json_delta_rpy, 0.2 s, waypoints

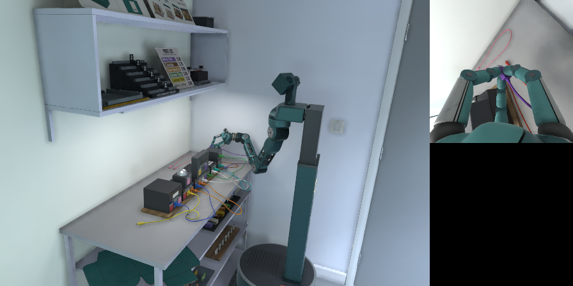R 585 -234 964, 81 20 -54, -53 -13 -84, 8, tips 0 -10 150, 11 6 152, -13 7 152. Base. Camera -207 1836 1671, 34 -89 -30, -93 -36 4

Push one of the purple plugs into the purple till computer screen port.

{"arm": {"position": {"x": -8.9, "y": 6.0, "z": 30.9}, "rotation": {"roll": 0.1, "pitch": 0.0, "yaw": 0.1}, "grip": 0.00, "thumb": {"thumb_x": 0.0, "thumb_y": -0.8, "thumb_z": 0.5}, "index": {"index_x": -6.5, "index_y": -3.1, "index_z": -2.7}, "middle": {"middle_x": 4.6, "middle_y": -3.0, "middle_z": -2.2}}, "base": {"forward": 0.1, "left": 0.0, "turn_left": 0.0}}
